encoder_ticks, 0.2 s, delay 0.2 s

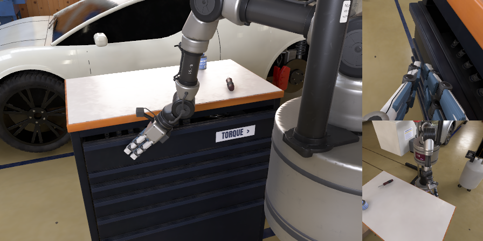R joints -33 74 93 144 33 11, 504 402 883, 34 60 -72, 87 -49 0, 14. Torso joints 237. Camera -458 539 1481, 85 -27 -45, -32 -95 -2
1677,2895,3104,3681,2423,2172,14,237

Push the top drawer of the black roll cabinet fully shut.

1686,2903,3078,3661,2413,2189,14,237
